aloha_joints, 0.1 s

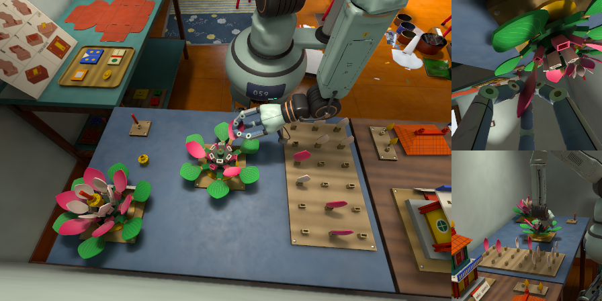R joints -20 38 135 -73 62 142, 294 -100 114, 3 -86 -51, 65 -37 67, 1, tips 0 -12 146, 5 4 146, -6 4 146. Torso joints 280. Base. Camera 687 -99 652, -50 -5 -86, -7 100 -1
[-0.345, 0.670, 2.350, -1.277, 1.076, 2.479, 0.01, 0.000, -0.012, 0.146, 0.005, 0.004, 0.146, -0.006, 0.004, 0.146, 0.280, 0.000, 0.000, 0.000]

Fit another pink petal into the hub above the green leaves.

[-0.335, 0.687, 2.337, -1.292, 1.072, 2.484, 0.00, 0.000, -0.004, 0.142, -0.006, -0.003, 0.139, 0.003, -0.002, 0.140, 0.280, 0.000, 0.000, 0.000]
